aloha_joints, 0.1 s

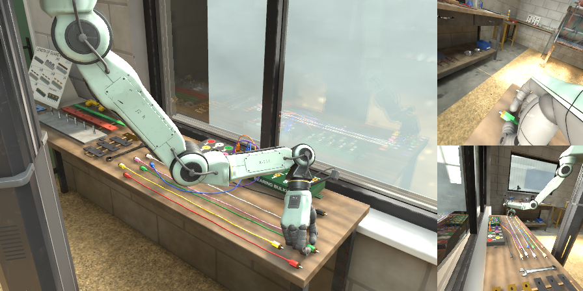R joints -6 26 64 -39 -106 140, 613 -103 5, 24 -24 -94, -69 -72 1, 11, tips 22 35 129, 23 78 130, 8 52 89, -14 48 80. Torso joints 686. Base. Camera 182 -883 742, 19 88 -44, 98 -21 0
[-0.097, 0.449, 1.125, -0.676, -1.859, 2.441, 0.09, 0.022, 0.035, 0.129, 0.023, 0.078, 0.130, 0.008, 0.052, 0.089, -0.014, 0.048, 0.080, 0.686, 0.000, 0.000, 0.000]

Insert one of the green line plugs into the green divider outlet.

[-0.096, 0.453, 1.105, -0.673, -1.846, 2.451, 0.10, 0.022, 0.035, 0.129, 0.023, 0.077, 0.130, 0.008, 0.052, 0.090, -0.014, 0.048, 0.079, 0.686, 0.000, 0.000, 0.000]
